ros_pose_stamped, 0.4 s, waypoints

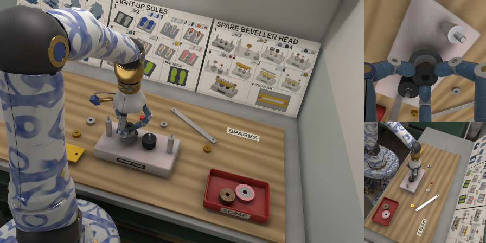R 427 -5 110, -1 0 -100, 100 0 -1, 28, tips 0 -23 132, 19 11 132, -18 10 132. Base. Camera -146 -237 721, 73 10 -67, 25 -96 13
pose: {position: {x: 0.4270, y: -0.0046, z: 0.1096}, orientation: {x: -0.708, y: -0.706, z: 0.003, w: 0.003}}
gripper: {position: 0.0284}
thumb: {thumb_x: 0.0000, thumb_y: -0.0233, thumb_z: 0.1318}
index: {index_x: 0.0194, index_y: 0.0107, index_z: 0.1318}
middle: {middle_x: -0.0185, middle_y: 0.0104, middle_z: 0.1322}
base: {forward: 0.0000, left: 0.0000, turn_left: 0.000}

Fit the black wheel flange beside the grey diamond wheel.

pose: {position: {x: 0.4272, y: -0.0048, z: 0.0917}, orientation: {x: -0.709, y: -0.705, z: 0.003, w: 0.001}}
gripper: {position: 0.0138}
thumb: {thumb_x: 0.0000, thumb_y: -0.0166, thumb_z: 0.1288}
index: {index_x: 0.0095, index_y: 0.0056, index_z: 0.1258}
middle: {middle_x: -0.0075, middle_y: 0.0064, middle_z: 0.1252}
